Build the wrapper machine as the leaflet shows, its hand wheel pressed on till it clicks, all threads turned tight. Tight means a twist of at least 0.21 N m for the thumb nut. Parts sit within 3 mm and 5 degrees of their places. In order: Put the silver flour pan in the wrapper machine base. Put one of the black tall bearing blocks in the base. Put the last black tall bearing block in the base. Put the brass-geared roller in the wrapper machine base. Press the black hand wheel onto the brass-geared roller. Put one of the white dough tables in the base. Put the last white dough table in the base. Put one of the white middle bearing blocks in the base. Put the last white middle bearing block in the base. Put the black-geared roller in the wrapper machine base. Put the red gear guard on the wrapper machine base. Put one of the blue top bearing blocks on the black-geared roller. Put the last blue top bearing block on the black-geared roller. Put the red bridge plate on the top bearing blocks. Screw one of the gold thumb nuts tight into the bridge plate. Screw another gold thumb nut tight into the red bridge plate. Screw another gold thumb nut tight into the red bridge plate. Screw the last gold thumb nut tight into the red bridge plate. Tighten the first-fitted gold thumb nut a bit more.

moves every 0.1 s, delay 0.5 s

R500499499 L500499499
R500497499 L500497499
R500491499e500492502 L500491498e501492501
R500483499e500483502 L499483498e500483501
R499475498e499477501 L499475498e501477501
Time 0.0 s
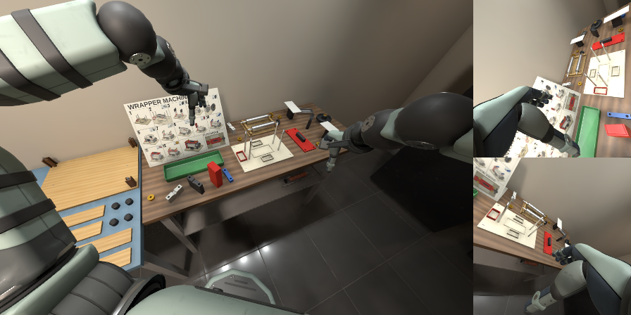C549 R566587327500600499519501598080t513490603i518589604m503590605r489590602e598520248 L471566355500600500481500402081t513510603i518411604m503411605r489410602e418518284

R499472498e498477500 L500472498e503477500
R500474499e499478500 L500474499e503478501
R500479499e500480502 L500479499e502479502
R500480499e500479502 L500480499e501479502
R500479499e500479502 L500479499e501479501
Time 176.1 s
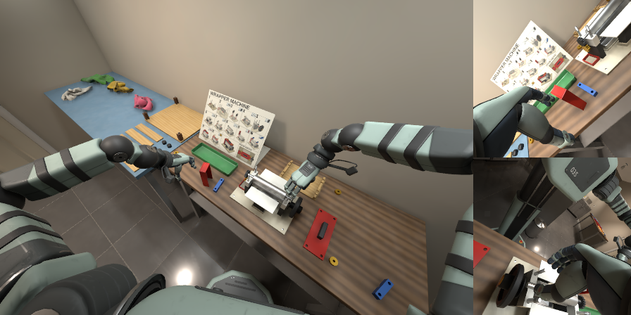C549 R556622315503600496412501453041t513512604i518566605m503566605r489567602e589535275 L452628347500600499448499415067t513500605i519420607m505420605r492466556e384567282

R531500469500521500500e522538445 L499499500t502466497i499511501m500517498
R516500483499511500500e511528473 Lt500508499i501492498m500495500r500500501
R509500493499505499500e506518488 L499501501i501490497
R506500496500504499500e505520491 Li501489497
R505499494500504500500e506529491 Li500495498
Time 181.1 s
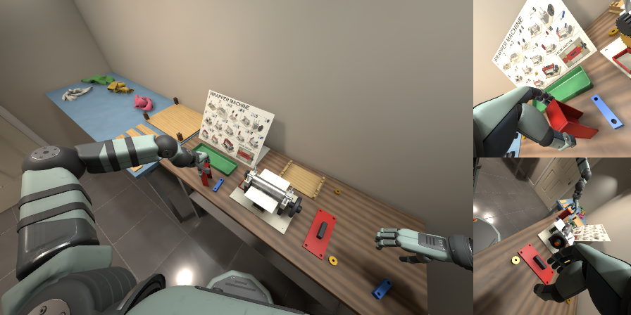C549 R605623271500600500419500559041t513512604i518566605m503566605r489567602e621581198 L464640360500600500475500403066t513499604i520421605m505421605r492466555e402566303

Lt500499500i500501500m500501500
Lt501489500i500504500m500504500r500500499
Lt502479498i499508500m500508499r500500497
Lt502472495i499513499m500513498
Lt502474495m500513497
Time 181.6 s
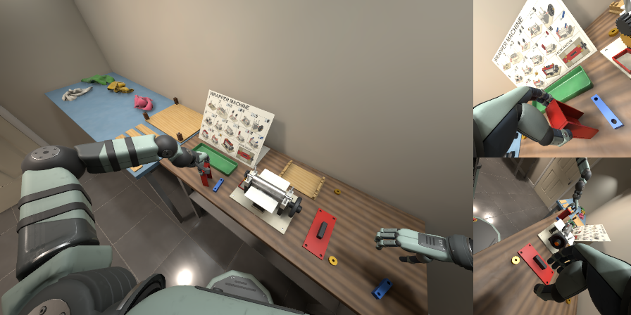C549 R605623271500600500419500559041t513512604i518566605m503566605r489567602e621581198 L464640360500600500475500403052t513493604i520428605m505428605r492466555e402566303

L499499499t502474494i499515498m500514497r500500498
L499498499r500500498
L499495499r500500498
L499490499
L499481499r500500498e500494499
L499472499e500490498
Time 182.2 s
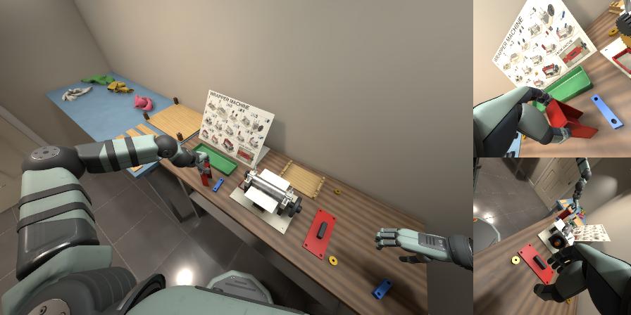C549 R605623271500600500419500559041t513512604i518566605m503566605r489567602e621581198 L464640360500600500475500403048t513490605i520429605m505429605r492466552e402566303

L500467499e501486498
L500468499r500499498e501487498
L500475499
L499486499
L499494499
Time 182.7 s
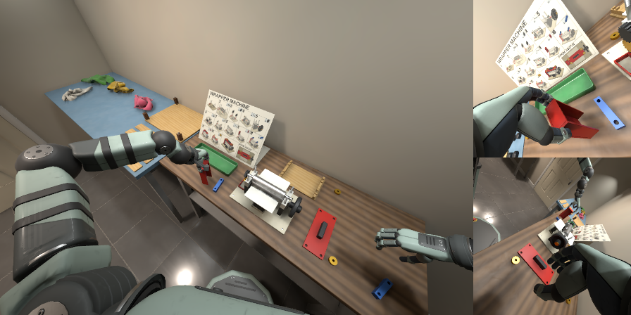C549 R605623271500600500419500559041t513512604i518566605m503566605r489567602e621581198 L464634360501600500475500403048t513490604i520429605m506429605r492466549e402564302

L499498499r500499500
hold
hold
hold
B500502496
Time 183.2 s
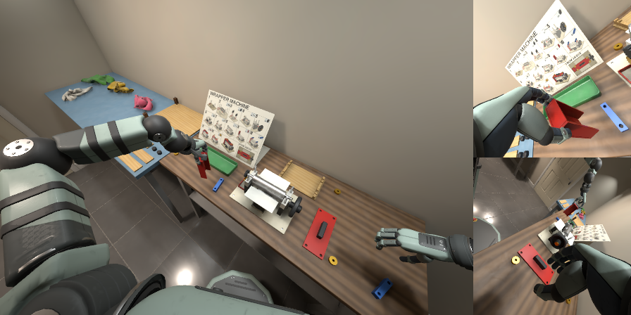C549 R605623271500600500419500559041t513512604i518566605m503566605r489567602e621581199 L464622360501600500475500403048t513490604i520429605m506429605r492465547e401558301

B499507486
B498514470
B497522455
B496528443
B496532434
B496534429
B496535428
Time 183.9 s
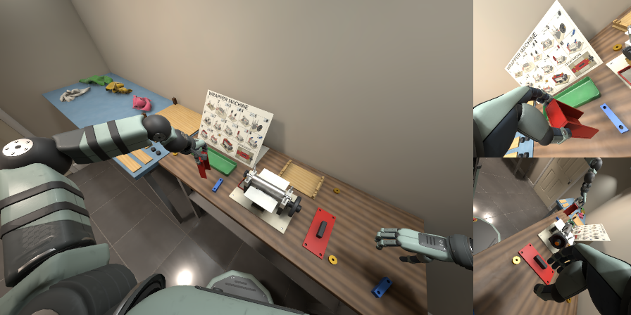C549 R605623271500600500419499559041t513512604i518566605m503566605r489567602e620581198 L464622360500600500475500403048t513490604i520429605m506429605r492464547e401558301

B496534429
B497530436
B497525446
B497520459
B498513473
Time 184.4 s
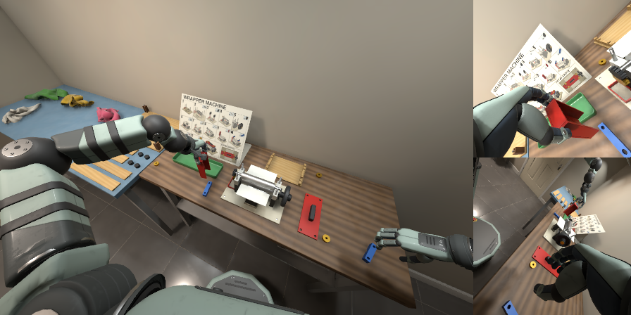C549 R605623271500600500419500559041t513512604i518566605m503566605r489567602e619581196 L464622360501600500475500403048t513490604i520429605m506429605r492464547e402558304

B500506488
hold
hold
hold
hold
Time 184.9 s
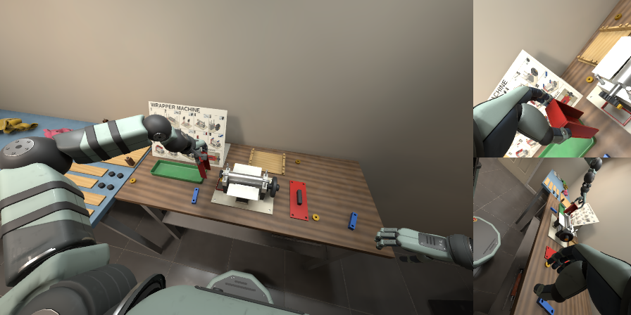C549 R605623271500600500419500559041t513512604i518566605m503566605r489567602e620581197 L464622360501600500475500403048t513490604i520429605m506429605r492464547e403558302

hold
hold
hold
hold
hold
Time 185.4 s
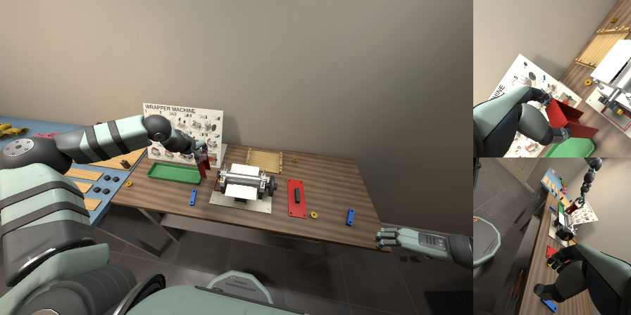C549 R605623271500600500419500559041t513512604i518566605m503566605r489567602e620581198 L464622359500600500475500403048t513490604i520429605m506429605r492464547e401558301

L502501497
L506504495500499500500
L515511491500497500500
L523517487500496500500
L524518487500496500500
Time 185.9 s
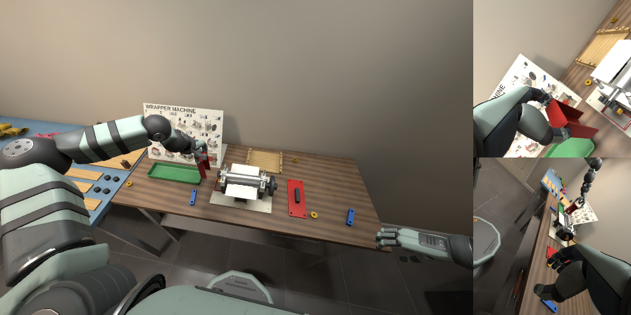C549 R605623271500600500419500559041t513512604i518566605m503566605r489567602e621581199 L464622360501600500475500403048t513490604i520429605m506429605r492464547e402558301

L519514490501497500500
L510508493
L502503496500499500500
hold
hold
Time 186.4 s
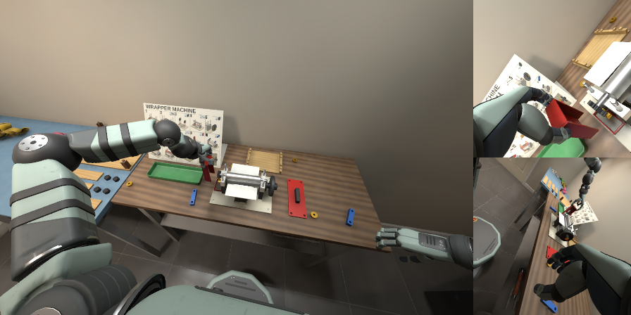C549 R605623271500600500419500559041t513512604i518566605m503566605r489567602e621581199 L471626356500600500478500402048t513490604i520429605m506429605r492464547e407558305

hold
hold
hold
L499499499499500499500
L498499500498500497500
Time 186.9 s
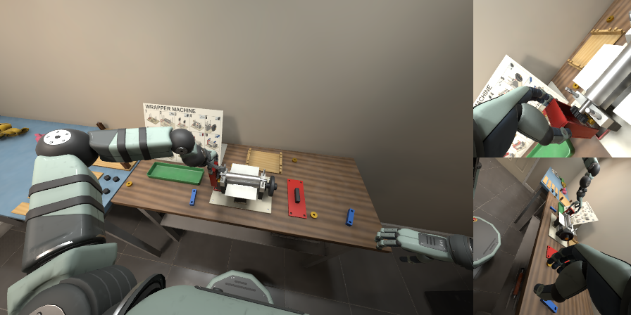C549 R605623271500600500419500559041t513512604i518566605m503566605r489567602e621581198 L476631353500600500481500402048t513490604i520429605m506429605r492464547e412559308

L497500500497500494500
L497501500495500492500
L497501500494499492500
L498501500495499493500
L499500500497500495500
L499500499
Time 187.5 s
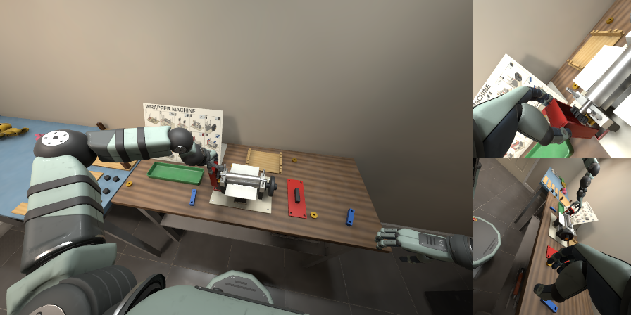C549 R605623271500600500419500559041t513512604i518566605m503566605r489567602e621581198 L475631354503600498481499402048t513490604i520429605m506429605r492464547e411559308

hold
hold
hold
L498499499500499500500
L498500499501499500500
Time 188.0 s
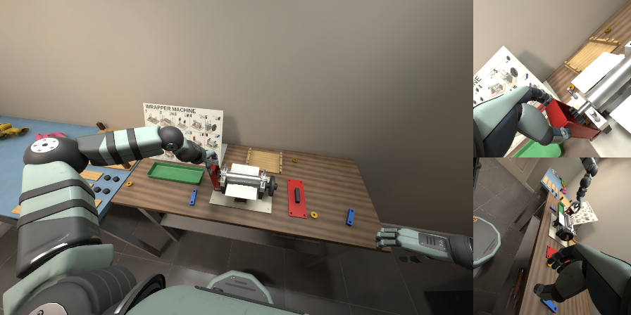C549 R605623271500600500419500559041t513512604i518566605m503566605r489567602e621581198 L475631354514598490481493402048t513490604i520429605m506429605r492464547e406561305

L499503499
L499505499
L498503500
L497501501
L497500501
L497500501
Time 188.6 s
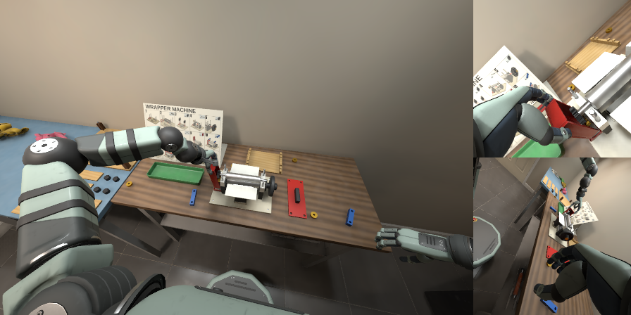C549 R605623271500600500419500559041t513512604i518566605m503566605r489567602e621581198 L475631354514599491482493402048t513490604i520429605m506429605r492464547e406562305

L497500501
L498501500
L501502498501499501500
L503502496502500503500t503473494i499513499m499514497
L506502495503500505500e510501507
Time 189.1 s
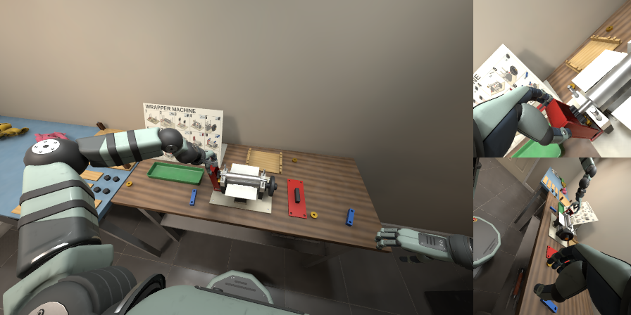C549 R605623271500600500419500559041t513512604i518566605m503566605r489567602e621581198 L475633354514599491482494402048t513490604i520429605m506429605r492464547e405562305

L508502494504500507500
L509502493505500508500
L509502493505500508500
L505503495
L502504497501500501500
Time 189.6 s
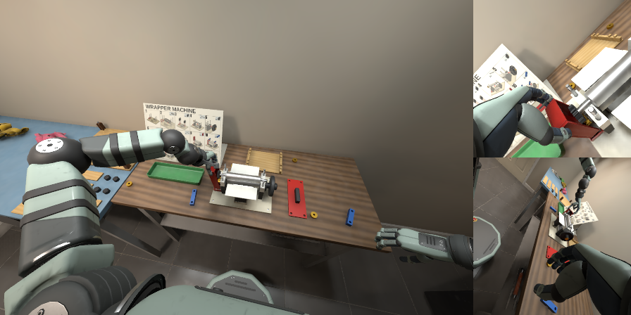C549 R605623271500600500419500559041t513512604i518566605m503566605r489567602e621581198 L475634354512599493483495402048t514490604i520429605m505429605r492464547e406562306

L499504498t501474494
hold
L499501499
hold
hold
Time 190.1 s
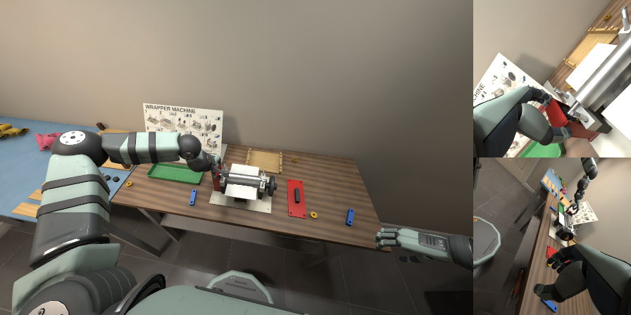C549 R605623271500600500419499559041t513512604i518566605m503566605r489567602e620581198 L479636352501600499483500401048t514490604i520429605m505429605r492464547e414561310

hold
hold
hold
Lt500487499i500507500m500507499
Lt499500500i500501500m500501500
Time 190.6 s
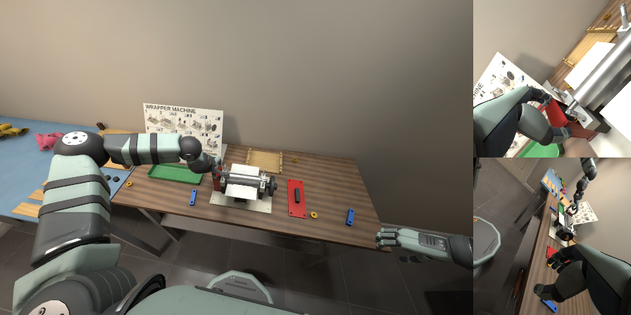C549 R605623271500600500419500559041t513512604i518566605m503566605r489567602e621581198 L479637352501600500483500401048t514490604i520429605m505429605r492464547e415562311

Lt500501500i500499500m500499500
hold
Lt501500500i500499500m500499500
Li500499500m500499500
Lt500504500i500495500m500495500
Lt499509500i500493500m500493500r500501504
Lt499506500i500495500m500495500
Li500499500m500499500r500501505
Li500501500m500501500r500501504
Lt499499500i500502500m500502500r500501504
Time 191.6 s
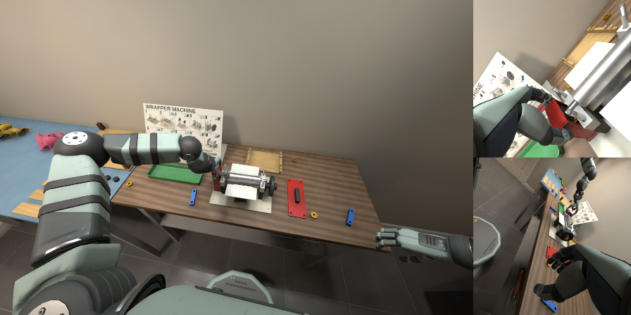C549 R605623271500600500419500559041t513512604i518566605m503566605r489567602e621581198 L479637352501600499483500401053t514493604i520427605m505427605r492464547e415562311

hold
hold
hold
L499497499
L499493499
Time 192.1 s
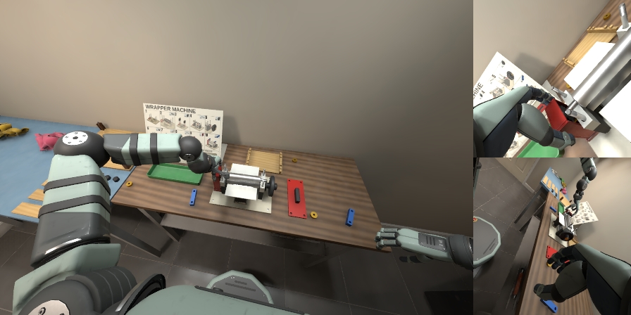C549 R605623271500600500419500559041t513512604i518566605m503566605r489567602e621581198 L479637352501600499483500401065t513499604i520422605m505422605r492466553e415562311

L499483499
L498473499
L497467498500500499500
L494468497500499498500
L485485493499498493500
L477506489498497489500e460519479
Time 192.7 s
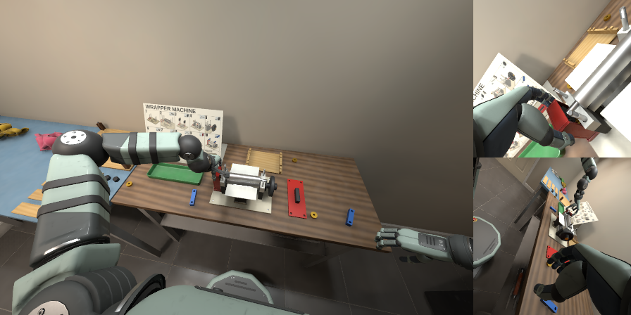C549 R605623271500600500419500559041t513512604i518566605m503566605r489567602e621581198 L479635351501600499483500401063t512499604i520423605m505423605r492466555e415561310

L468527485498496485500
L463539483498496482500
L462545482498495480500
L462546481499495480500
L464543482499495482500
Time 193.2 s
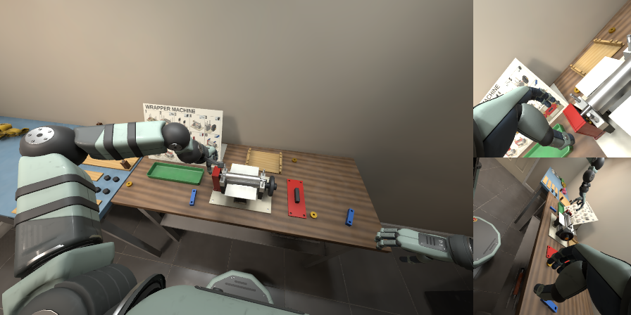C549 R605623271499600500419499559041t513512604i518566605m503566605r489567602e620581199 L475623350508600499485500401063t512499604i520423605m505423605r492466555e409555306

L468538484500496484500
L476528489500497488500
L485516494501498492500
L494507497
L498502498500499498500
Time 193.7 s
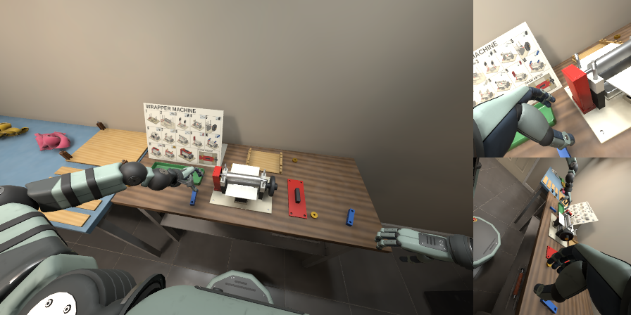C549 R605623271500600500419500559041t513512604i518566605m503566605r489567602e621581199 L458645341540592497493500400063t512499604i520423605m505423605r492466555e384574283

L500500499
L500500499500500500500
hold
hold
hold
